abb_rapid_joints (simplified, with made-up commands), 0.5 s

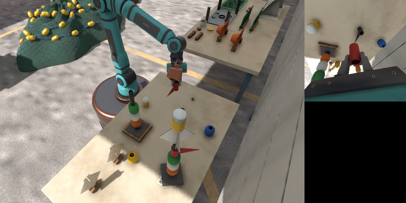R joints 27 -11 119 -21 59 62, 499 -297 260, 8 -38 -92, 98 18 1, 31. Camera 529 -1069 981, -15 64 -75, 98 19 -4
MoveAbsJ [26.8,-10.9,118.8,-20.7,58.7,61.7], v10, fine, tool0;
g_MoveTo 31.1;

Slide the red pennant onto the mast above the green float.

MoveAbsJ [41.0,-14.8,113.0,-15.6,63.5,43.9], v300, fine, tool0;
g_MoveTo 27.2;
